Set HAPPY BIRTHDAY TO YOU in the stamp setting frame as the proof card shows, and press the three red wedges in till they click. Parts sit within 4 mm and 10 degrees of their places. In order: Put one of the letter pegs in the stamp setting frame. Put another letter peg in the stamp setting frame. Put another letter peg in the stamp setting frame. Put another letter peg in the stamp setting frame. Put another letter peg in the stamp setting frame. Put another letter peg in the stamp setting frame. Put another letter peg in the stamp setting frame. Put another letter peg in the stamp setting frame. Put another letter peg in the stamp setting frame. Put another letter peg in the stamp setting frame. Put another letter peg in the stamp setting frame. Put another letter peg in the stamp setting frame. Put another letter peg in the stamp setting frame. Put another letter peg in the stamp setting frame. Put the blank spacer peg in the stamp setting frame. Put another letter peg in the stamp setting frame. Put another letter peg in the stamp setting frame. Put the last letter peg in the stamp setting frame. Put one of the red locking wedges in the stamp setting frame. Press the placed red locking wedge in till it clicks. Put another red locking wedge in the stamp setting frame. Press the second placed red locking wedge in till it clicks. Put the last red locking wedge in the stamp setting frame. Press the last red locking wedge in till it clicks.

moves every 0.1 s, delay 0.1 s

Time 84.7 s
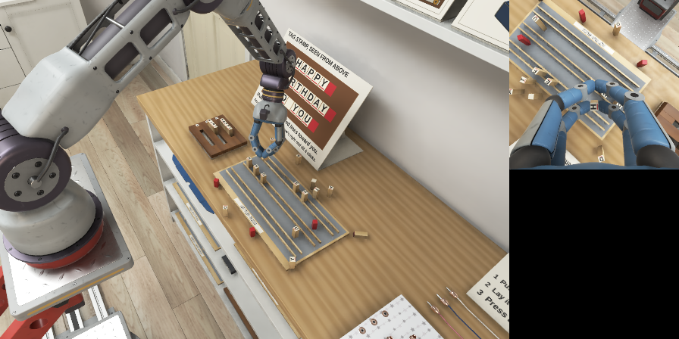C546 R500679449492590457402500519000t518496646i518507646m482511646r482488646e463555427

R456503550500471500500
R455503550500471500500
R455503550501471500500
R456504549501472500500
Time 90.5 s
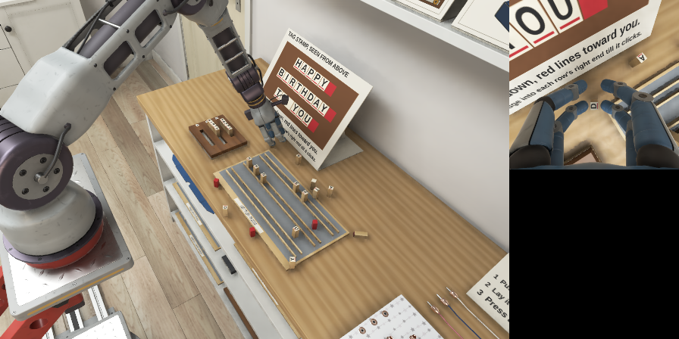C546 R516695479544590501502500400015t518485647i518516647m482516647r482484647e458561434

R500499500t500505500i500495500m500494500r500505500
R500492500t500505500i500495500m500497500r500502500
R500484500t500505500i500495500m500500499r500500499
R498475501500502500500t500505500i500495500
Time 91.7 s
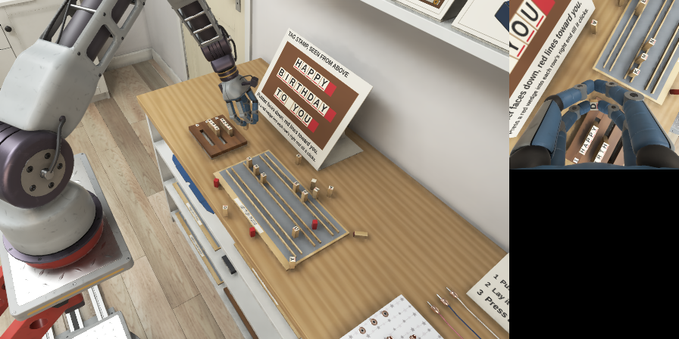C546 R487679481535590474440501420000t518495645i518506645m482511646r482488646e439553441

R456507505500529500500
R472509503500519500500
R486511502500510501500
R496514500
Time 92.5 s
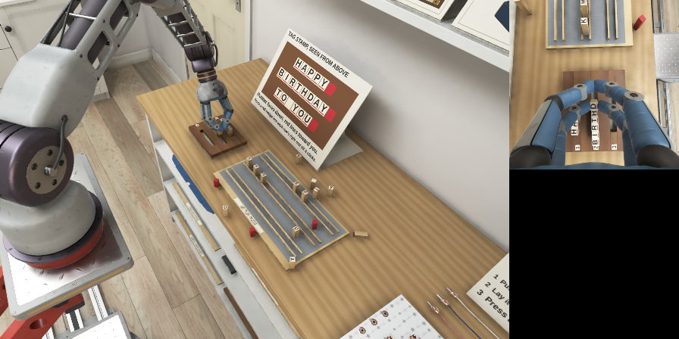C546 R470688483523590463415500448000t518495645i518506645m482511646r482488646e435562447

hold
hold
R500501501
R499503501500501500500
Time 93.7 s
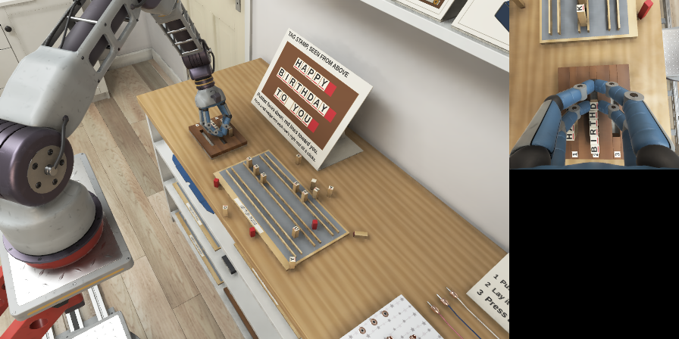C546 R469693484526590464414504449000t518495645i518506645m482511646r482488646e434565449

hold
hold
R500500500501500498500
R499500500502500497500t500506497i500490495m500486494r500514494
R499500500503499496500t500496500i500501499m500497498r500504498
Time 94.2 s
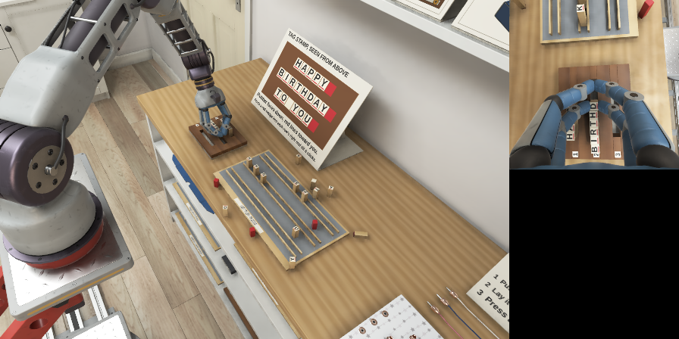C546 R469693484528590466414507449000t518495645i518506646m482511646r482488646e433564449

R499500499503500496500t500489501i500510501m500504500r500497500
R499499500502500497500t500490501i500510501m500505500r500496500
R500497500t500496501i500505502m500501501r500500501
R501489500498500503500t500497500i500504500m500503500r500498500
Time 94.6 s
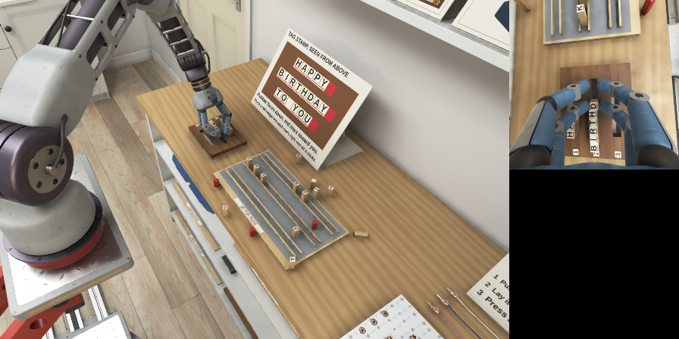C546 R469693484531589468415512449013t518485647i518514646m482515646r482485646e432563448

R502483500496500506500t500496500i500504500m500503500r500497500
R504483500497500505500t500496500
R507487498
R518491492500499499500
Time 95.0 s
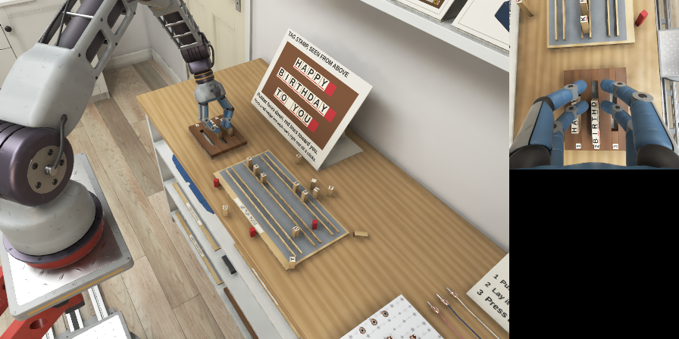C546 R470686483526590465414505449020t518482647i518518646m482518646r482482646e434560446

R531493486501498498500
R544494481502497497500
R551494478502497496500
R555496476502497496500
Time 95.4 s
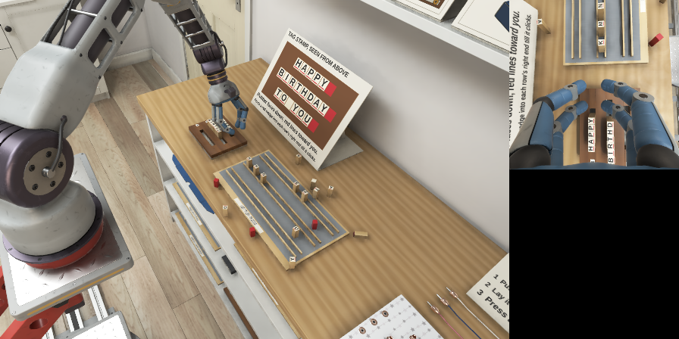C546 R487684476531590468416509446021t518481647i518518646m482518647r482482646e442556441

R555498475503497496500
R556500475503496496500
R555501476503496496500
R556504476502497496500
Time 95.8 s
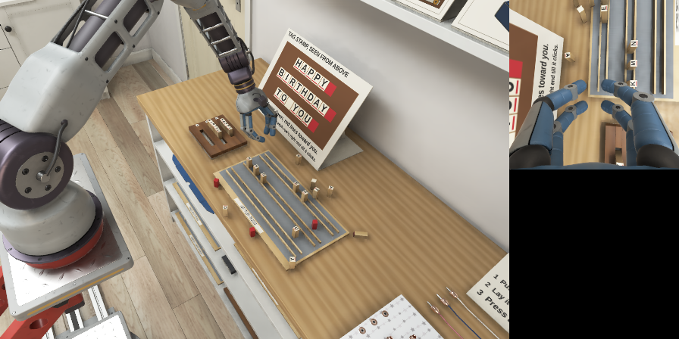C546 R510683466537589473420516442021t518481647i518518646m482518647r482482646e455555433

R554505476502497496500
R548506478502497496500
R538505483503497497500
R524506490502498498500
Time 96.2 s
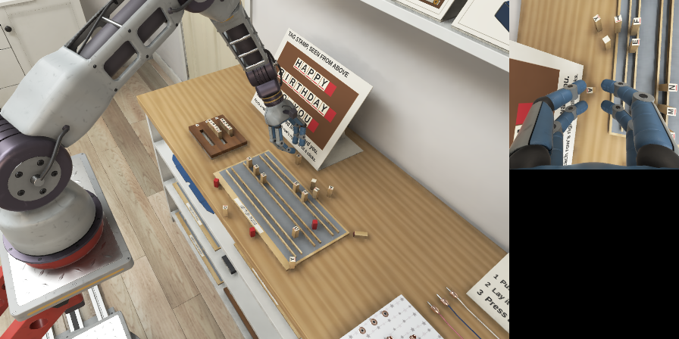C546 R530686457542588478423521440021t518481647i518518646m482518647r482482646e465557426

R512507495
hold
hold
R500500500
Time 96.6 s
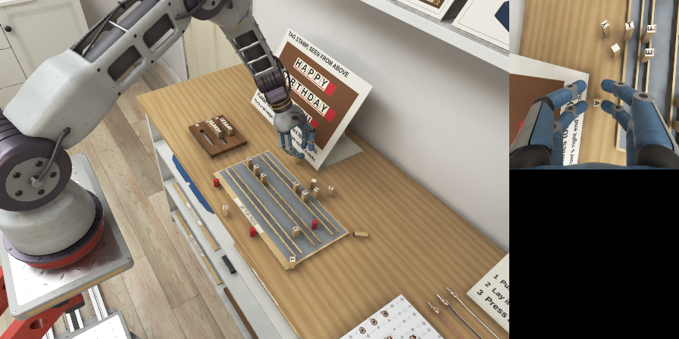C546 R533687456543588478424522439021t518481647i518518646m482518647r482482646e467559426

hold
hold
hold
R500508501
R500516501
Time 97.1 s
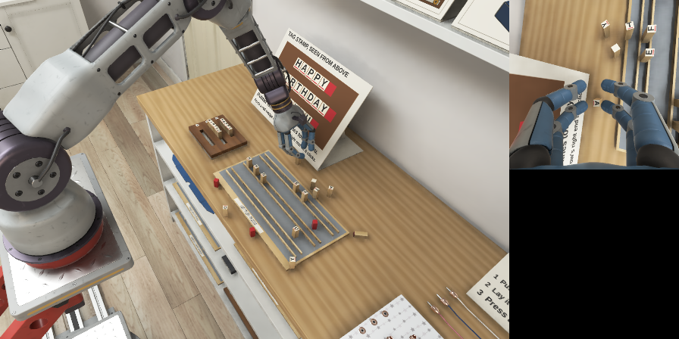C546 R534688456543588478424522439021t518481647i518518646m482518647r482482646e468560426

R500519501
R500515500t500502500i500499500m500498500r500501500
R500509500t500505500i500495500m500495500r500505500
R500505500
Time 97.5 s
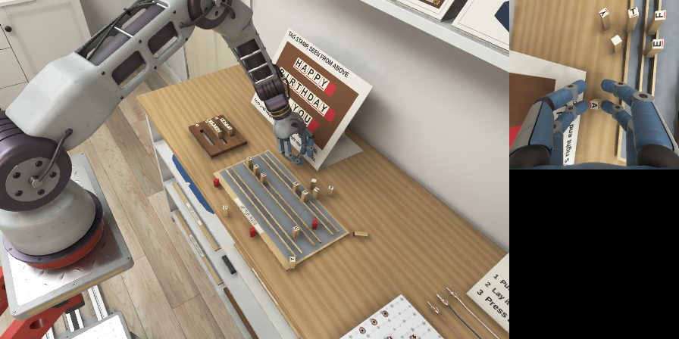C546 R534695456543588478424522439017t518483647i518517646m482517647r482483646e469565427

Rt500505500i500495500m500495500r500505500
R500499500t500505500i500495500m500495500r500505500
R500491500t500505500i500495500m500499500r500501500
R500483500500501500500t500505500i500495500m500500499r500500499
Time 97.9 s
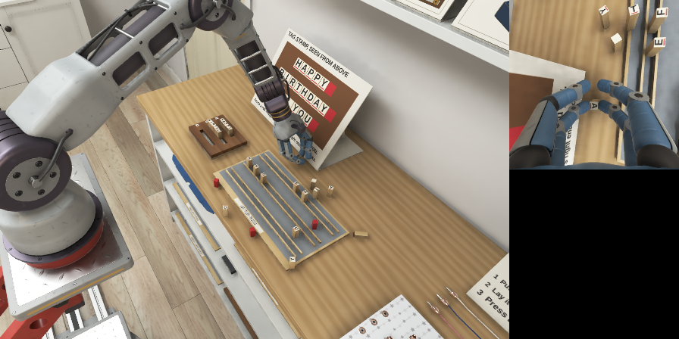C546 R534694456543588478424522439005t518490647i518511647m482513647r482486647e469564427

R499475501500502500500t500505500i500495500m500500499r500500499
R496472502500506500500t500505500i500495500
R489474504499515500500t500501499i500498499m500496499r500503499
R481481507499526501500t500505497i500492496m500490497r500510497
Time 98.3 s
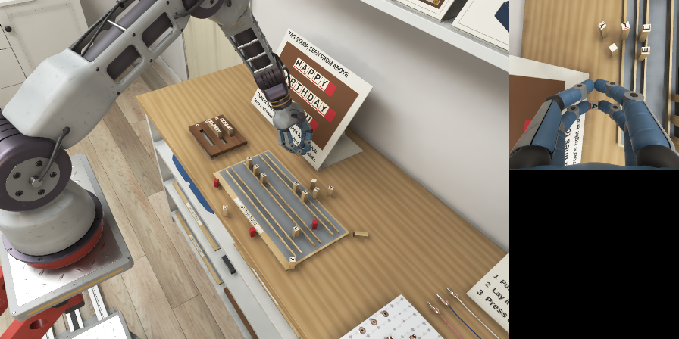C546 R532683457541588474418522448000t518494647i518508647m482514647r482486646e466558426

R473489510499537502500t500509494i500485492m500483493r500517493
R469494512499544503500t500512494i500482490m500480491r500520491
R466496513499547504500t500511494
R466497513500548504500
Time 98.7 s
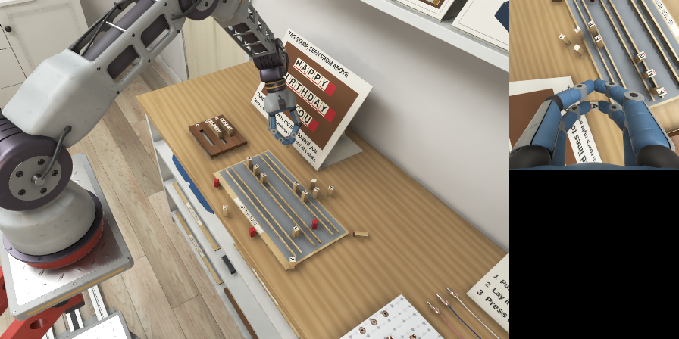C546 R518680461516589456402519502000t518495645i518506645m482512646r482488646e464564431

R466497514501548504500
R467498514501548504500
R467499514502548503500
R467500514502549503500
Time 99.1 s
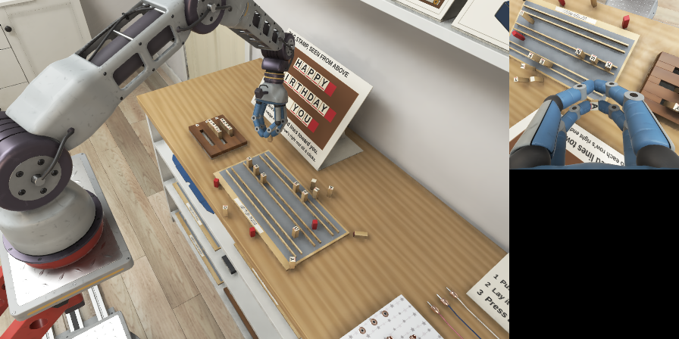C546 R503679467482589459424514564000t518495645i518506645m482512646r482488646e466570432

R468500514503549503500
R469501514503548502500
R469501514504548501500
R469503514504549501500
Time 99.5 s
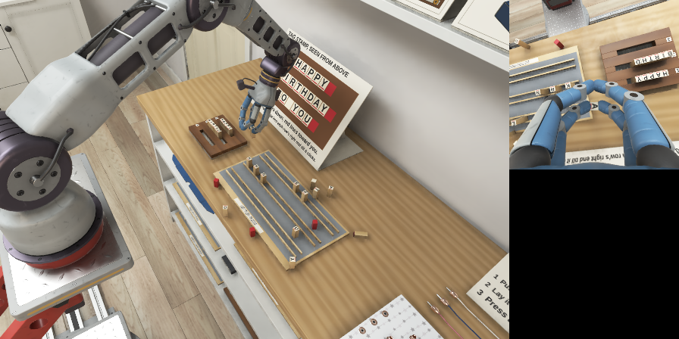C546 R489679474459590484481509598000t518495645i518506645m482512646r482488646e467564429

R470503514504549500500
R470504514504548499500
R470503514504548499500
R472504513504548499500
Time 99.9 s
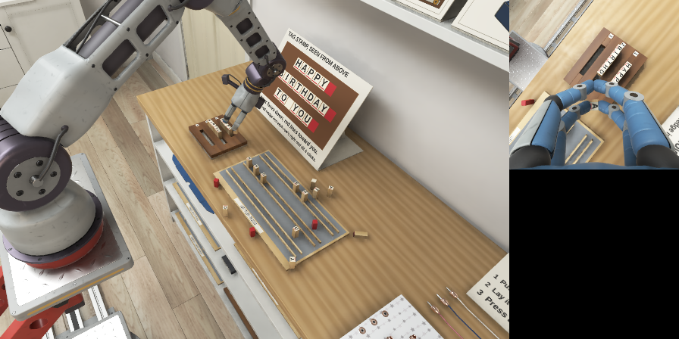C546 R476680482460590518548504588000t518495645i518506645m482512646r482488646e463551425

R476504511503542498500
R480504508501534498500
R488506504501522498500
R494509501500511499500
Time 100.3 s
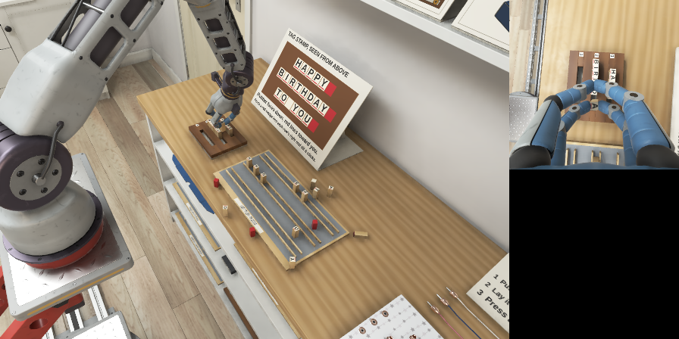C546 R469682486476590536584501555000t518495645i518506645m482512646r482488646e456544425

R499513500
R499516500
R500514500
R500509500
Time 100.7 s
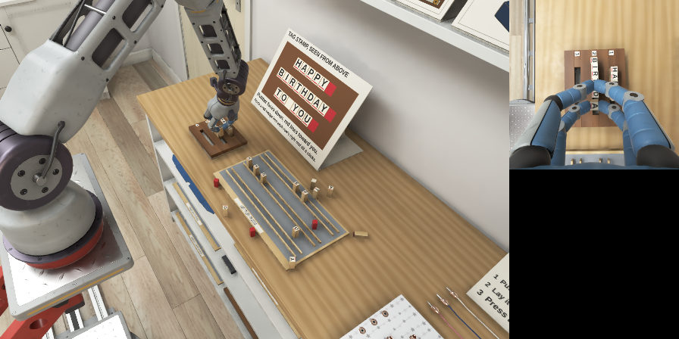C546 R468688486477590537585501552000t518495645i518506645m482512646r482488646e457548427

hold
hold
R500500500
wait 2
R500501502499500502500
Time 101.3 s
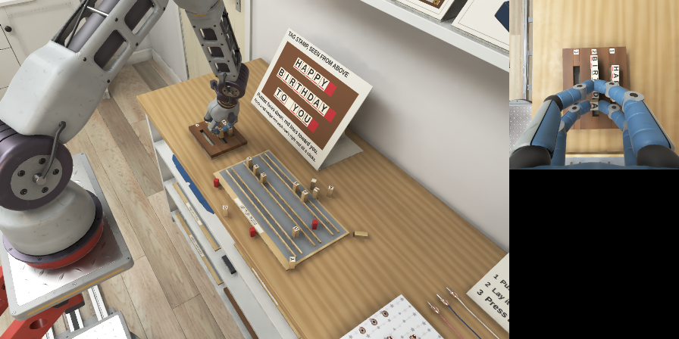C546 R468689486477590537585500552000t518495645i518506645m482512646r482488646e457549428

R501503503498500504500
R501506502
R500508500
R498508500501500498500
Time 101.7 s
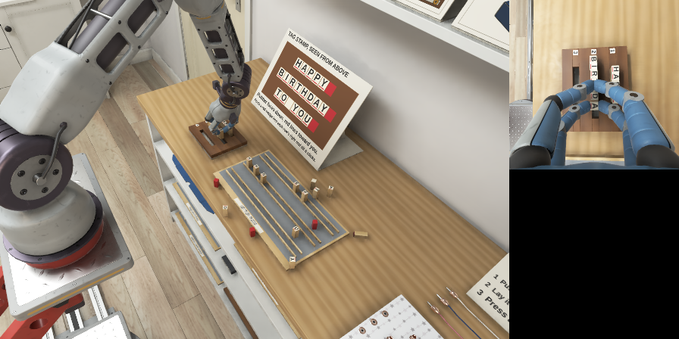C546 R468691487474590535585504552000t518495645i518506645m482512646r482488646e458552429

R498508501502500497500
R498505501
R499504500501500498500
hold
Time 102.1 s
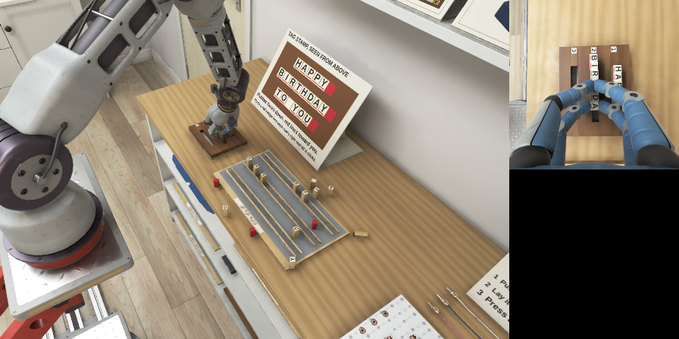C546 R468693487477590537585501552000t518495645i518506645m482512646r482488646e458553430

hold
hold
R500500500501500499500r500518492
R500500500502500498500t500505497i500490495m500487494r500513495
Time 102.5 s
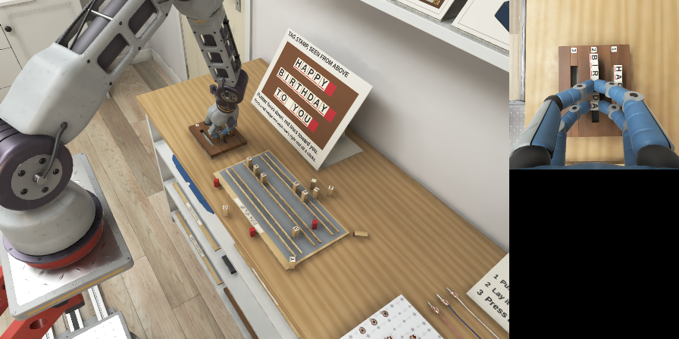C546 R468693487478590538585499552000t518495645i518506645m482512646r482488646e458553430

R499499500503500496500t500496500i500502499m500497498r500503499
R499499500503500496500t500490501i500510501m500504500r500496501
R499499500502500497500t500490501i500511501m500504500r500495500
R500497500t500496501i500505501m500501500r500499500
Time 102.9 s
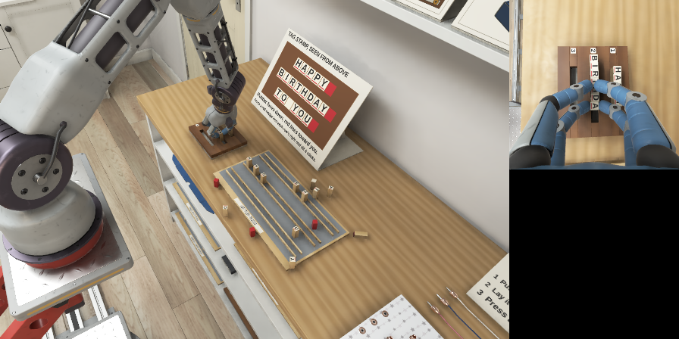C546 R468693487482589541585493552010t518486646i518513646m482515646r482485646e457551430

R501490501498500503500t500497501i500504501m500502501r500497501
R502483500496500506500t500496500i500504500m500503500r500497500
R503483497496499505500t500496500m500503500r500497500
R503487492498496502500i500503500
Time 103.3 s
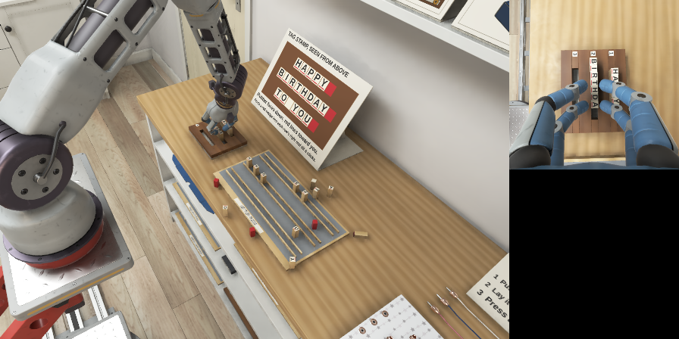C546 R468687487477590538585500553019t518482647i518517646m482517646r482482646e456548427

R508492481500488500500
R513495467500479500500
R519497452500471501500
R522497443500466501500
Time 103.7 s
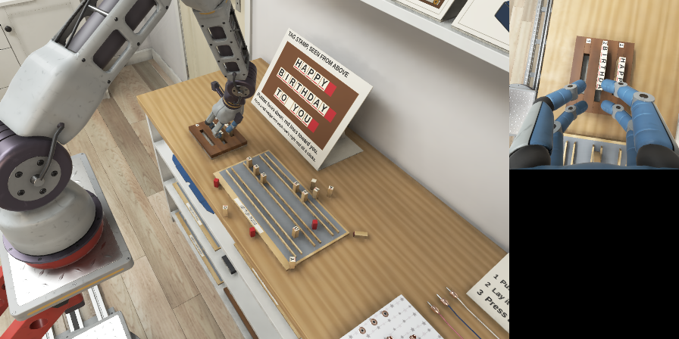C546 R472685474468590530568500573021t518481647i518519646m482518646r482482646e462546421

R525496438500463500500
R525496438499462500500
R525497438499462500500
R525498437499462500500
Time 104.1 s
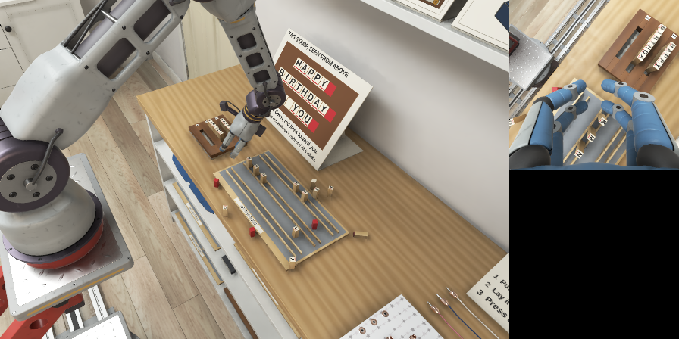C546 R482683448457590510521499598021t518481647i518519646m482518646r482482646e472546411

R526499437499462500500
R527500438499462500500
R527500438499462500500
R527501438499462500500
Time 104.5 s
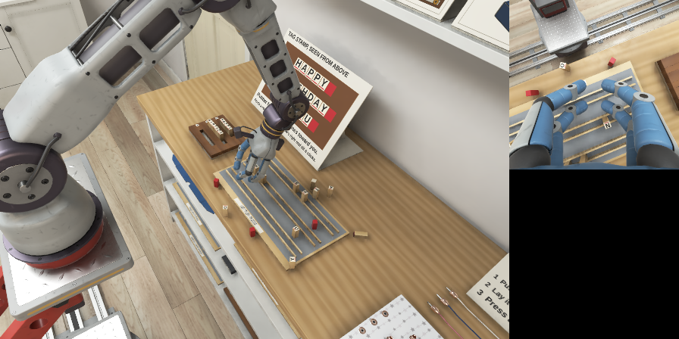C546 R493683421458590487468499595021t518481647i518519646m482518646r482482646e478546402

R527502438499462500500
R527503439499462500500
R528502439499461499500
R528503439499461499500
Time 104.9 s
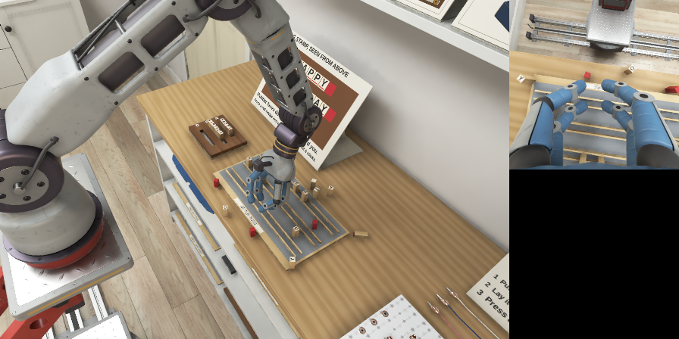C546 R505684395471590467424499565021t518481647i518519646m482518646r482482646e482545394

R528504440499462500500
R528504442500463500500
R524504449500467499500
R519504459500473499500
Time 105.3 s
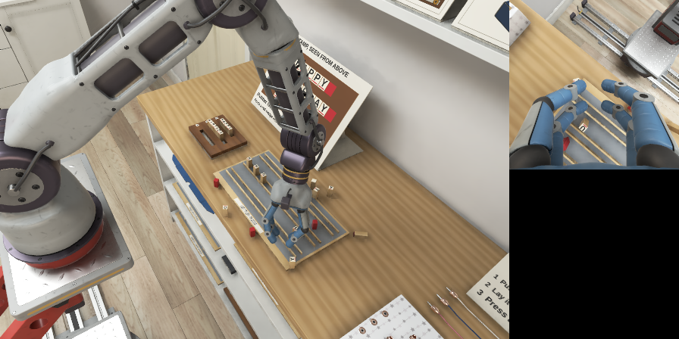C546 R516685370491590458402500520021t518481647i518519646m482518646r482482646e485543383

R512506475499483499500
R507506487499491499500
R502505496500496500500
hold
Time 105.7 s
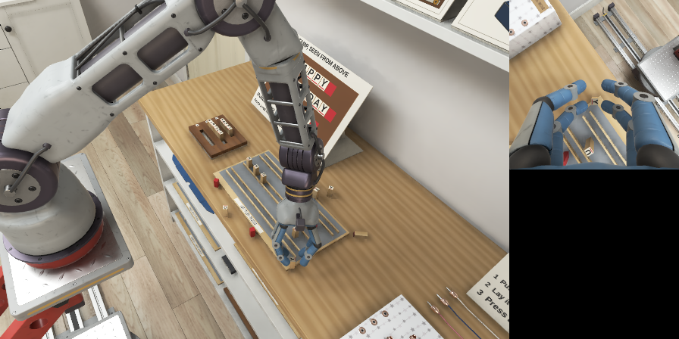C546 R520687363499590456400500503021t518481647i518519646m482518646r482482646e487544379

hold
hold
R500504499
R499509499500501500500
R499513499
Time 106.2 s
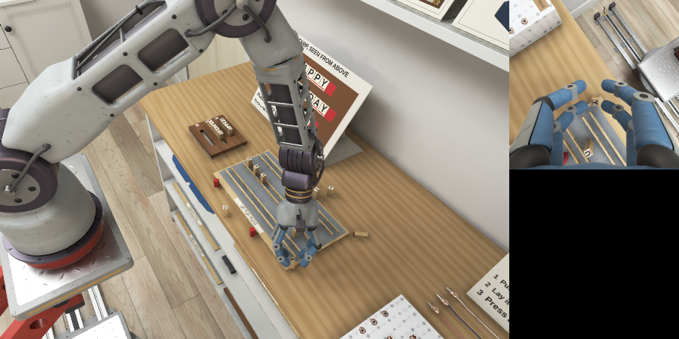C546 R520689363499590457400500503021t518481647i518519646m482518646r482482646e487545379

R500513500t500502500i500499500m500499500r500501500
R500510500t500505500i500496500m500495500r500505500
Rt500505500
R500501500t500505500i500496500m500495500r500505500
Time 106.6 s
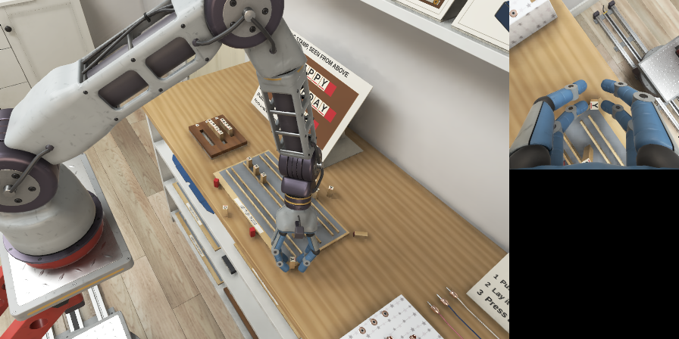C546 R520693363498590457400500504016t518484647i518517646m482516647r482484647e489549380

R500499500t500505500i500495500m500495500r500505500
R500492500t500505500m500495500r500505500
R500483500t500505500i500495500m500500499r500500499
R499475503500502500500t500505500i500495500m500500499r500500499
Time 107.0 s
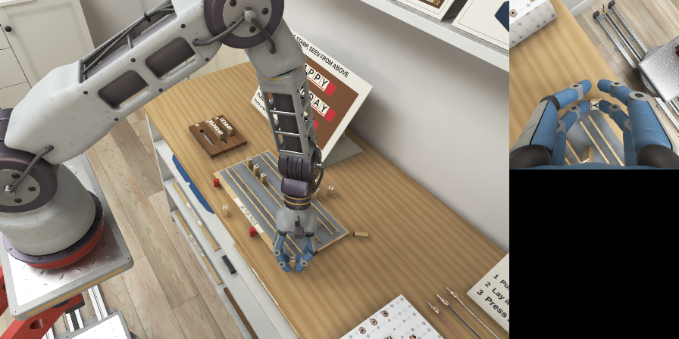C546 R520691363498590457400500504005t518491647i518512646m482513647r482487647e488546379

R496472507499505500500t500505500i500495500
R490478521499513500500t500503500i500495500
R484487536500522500500t500501499i500498499m500498499r500502499
R477494551500532500500t500505497i500492496m500492497r500509497
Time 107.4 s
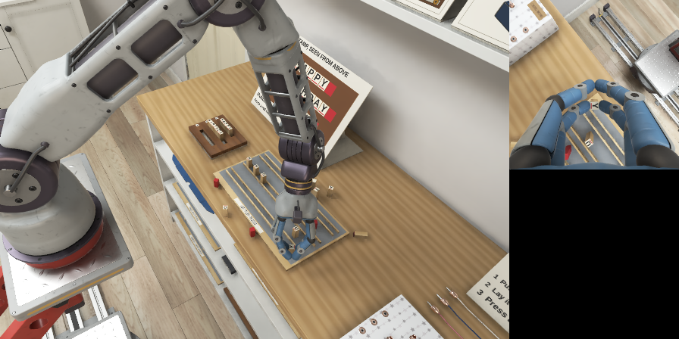C546 R517681369493590457401500517000t518495647i518508647m482514647r482486647e482540383

R472495559500539500500t500510495i500486493m500485494r500515494
R470497565500542500500t500513493i500481490m500480491r500519491
R470497566500542501500
R470498568501542501500
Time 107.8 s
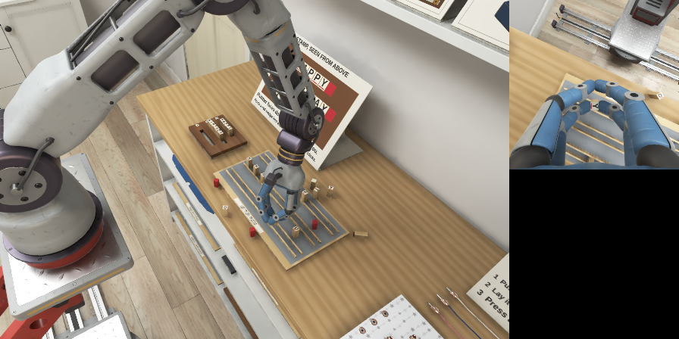C546 R505679394473590466424501565000t518496646i518507646m482512646r482488646e479542394

R471498568501543500500
R471499568501543500500r500518492
R471500567501543501500
R472502568501542500500
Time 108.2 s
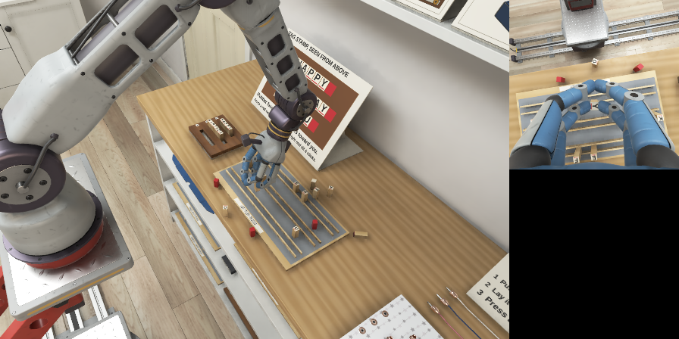C546 R492678423458590488474501597000t518496646i518507646m482512646r482488646e475543403

R473503568501542500500
R473503568501543500500
R474504567501543500500
R474504567501543500500
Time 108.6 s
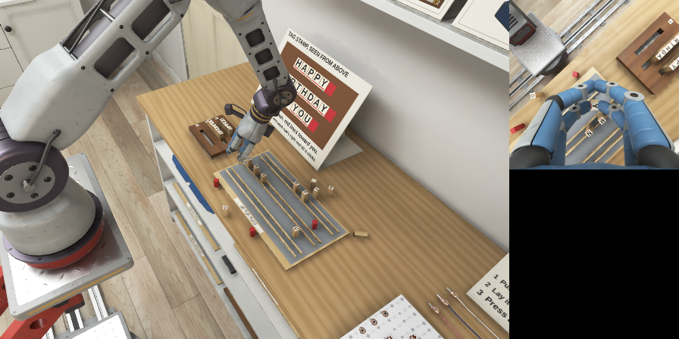C546 R481679452459590514533501594000t518496646i518507646m482512646r482488646e468543412

R475505566501542500500
R478504558501537500500
R482505546501530499500
R489506528501519499500
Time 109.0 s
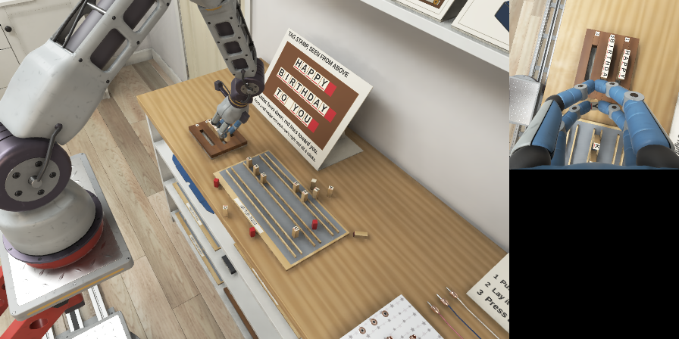C546 R472681478472590533578501563000t518496646i518507646m482512646r482488646e458543422

R495509514501510500500
R499514505
R500517502
R500514500
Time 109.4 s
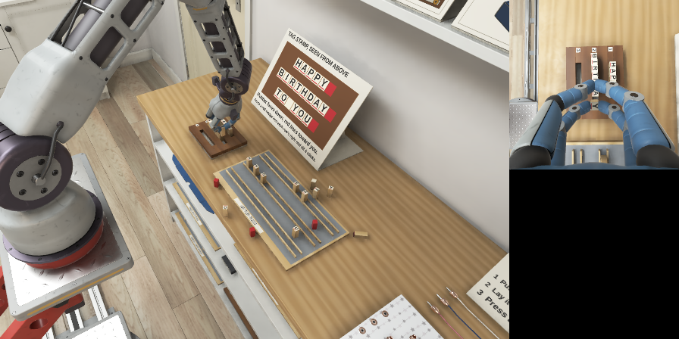C546 R470685484477590537585500552000t518496646i518507646m482512646r482488646e458547425

R500509499
hold
hold
R500500500
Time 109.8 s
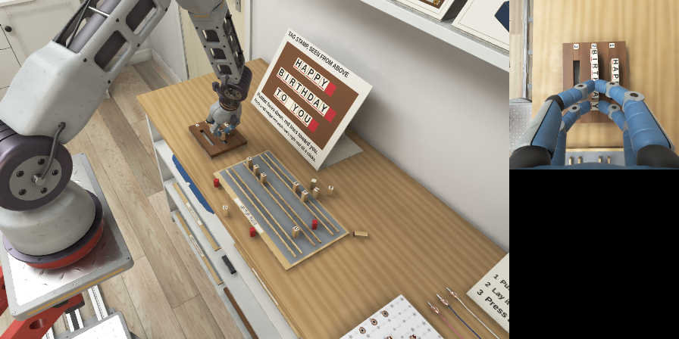C546 R470689484477590537585500552000t518496646i518507646m482512646r482488646e459549426

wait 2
R500501501
R500503502
R500506502
R500508501
R500508501
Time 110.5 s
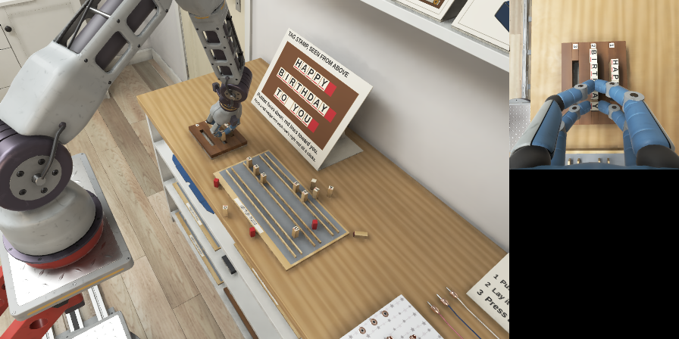C546 R470690484477590537585500552000t518496646i518507646m482512646r482488646e459551427

R499507502
R499505502
R500504500
hold
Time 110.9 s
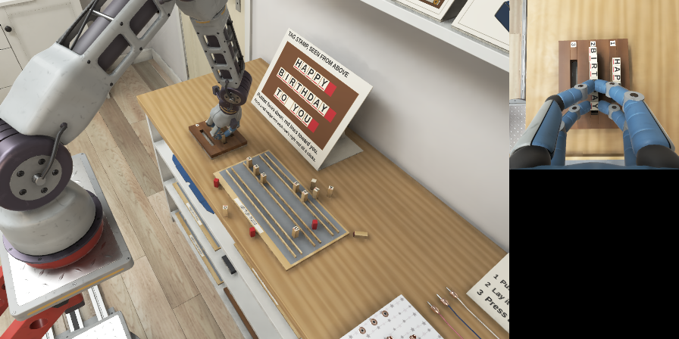C546 R470693485477590537585500552000t518496646i518507646m482512646r482488646e459552428

hold
hold
Rt500510495i500485492m500484493r500516493
Rt500501498i500494497m500492497r500508497
Rt500491500i500506500m500501500r500499500
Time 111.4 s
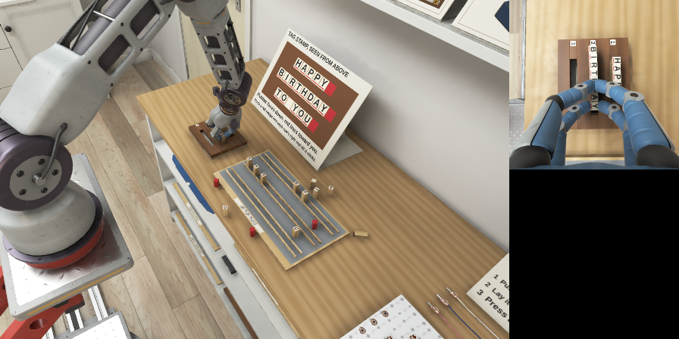C546 R470693485477590537585500552000t518495646i518506646m482512646r482488646e460552428

Rt500488501i500510501m500505501r500495501
Rm500505501r500495501
hold
Rr500499500
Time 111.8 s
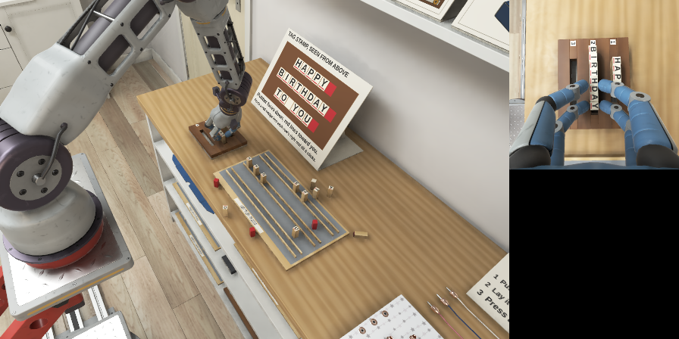C546 R470693485477590537585500552016t518484647i518516647m482517647r482483647e460553428

Rm500500499
Rm500499500
R500499500
hold
R500498500
R500494500t500498500i500502500m500502500r500498500
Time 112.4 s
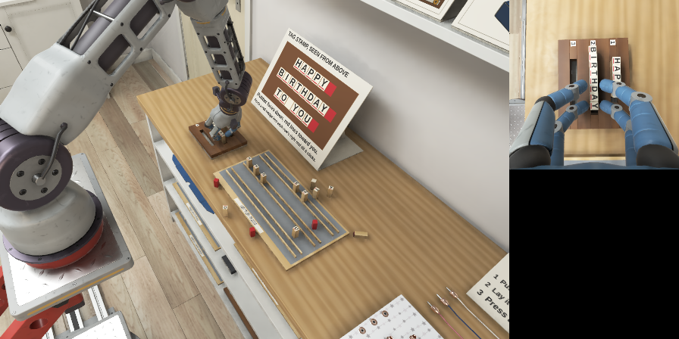C546 R470693485477590537585500552017t518483647i518516647m482516647r482483647e459552428

R500486500
R501482500
R503484498500502500500
R511490491500506500500
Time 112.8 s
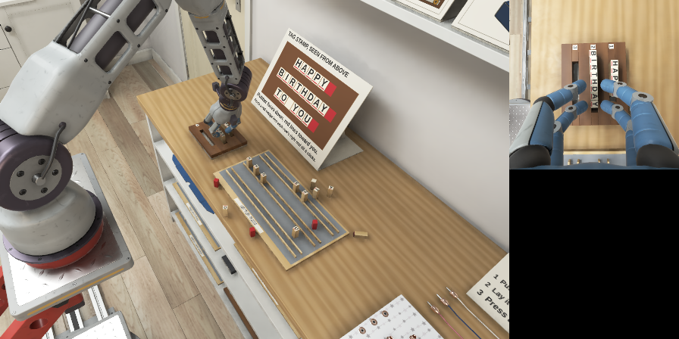C546 R470687484477590538585500552020t518481647i518518647m482518647r482482647e458547426

R523493482500512500500
R536495472500519500500
R547495463500524500500
R552495458500527500500
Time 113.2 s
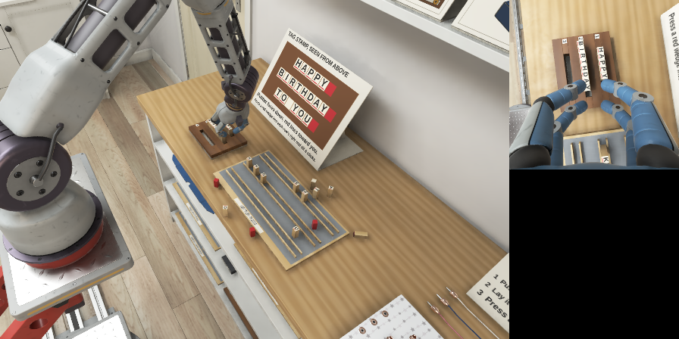C546 R482685476485590542594500533021t518481647i518518647m482518647r482481647e464544417

R554496457499528500500
R553497457499528500500
R554499457500528499500
R554500457500528499500
